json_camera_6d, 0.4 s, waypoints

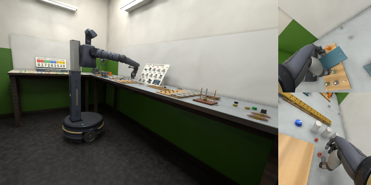R -96 -197 1854, -8 98 19, -38 -21 90, 17, tips 17 24 107, 17 70 108, 6 44 74, -10 40 66, -21 39 60. L -631 -498 2247, -8 98 19, -65 10 -75, 53, tips 15 -11 124, 23 -79 126, 6 -79 125, -10 -42 56, -22 -42 51. Base. Camera 1025, 8 -98 -19
{"right": {"position": [-0.096, -0.197, 1.854], "rotation": [-0.923, 0.000, -0.384, -0.375, -0.210, 0.903], "gripper": 0.017, "thumb": [0.017, 0.024, 0.107], "index": [0.017, 0.070, 0.108], "middle": [0.006, 0.044, 0.074], "ring": [-0.010, 0.040, 0.066], "little": [-0.021, 0.039, 0.060]}, "left": {"position": [-0.631, -0.498, 2.247], "rotation": [0.756, 0.184, -0.628, -0.649, 0.097, -0.754], "gripper": 0.053, "thumb": [0.015, -0.011, 0.124], "index": [0.023, -0.079, 0.126], "middle": [0.006, -0.079, 0.125], "ring": [-0.010, -0.042, 0.056], "little": [-0.022, -0.042, 0.051]}, "base": [0.000, 0.000, 0.000]}

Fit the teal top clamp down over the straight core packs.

{"right": {"position": [-0.099, -0.162, 1.860], "rotation": [-0.923, 0.001, -0.384, -0.375, -0.210, 0.903], "gripper": 0.017, "thumb": [0.016, 0.024, 0.106], "index": [0.017, 0.069, 0.108], "middle": [0.006, 0.044, 0.074], "ring": [-0.010, 0.040, 0.066], "little": [-0.021, 0.039, 0.060]}, "left": {"position": [-0.631, -0.499, 2.247], "rotation": [0.756, 0.183, -0.628, -0.650, 0.095, -0.754], "gripper": 0.038, "thumb": [0.016, -0.022, 0.123], "index": [0.023, -0.074, 0.125], "middle": [0.006, -0.074, 0.124], "ring": [-0.011, -0.042, 0.056], "little": [-0.021, -0.041, 0.051]}, "base": [0.000, 0.000, 0.000]}
